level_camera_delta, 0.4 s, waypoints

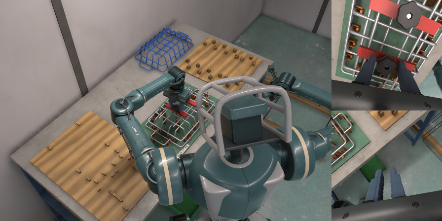R 402 1105 1006, -22 87 45, 90 0 43, 14. L 18 1166 998, 0 100 0, 86 0 -50, 41. Base. Camera 1290, -2 77 64, 100 3 0

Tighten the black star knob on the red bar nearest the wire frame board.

R500500500 L499500500500403500500 B500500500
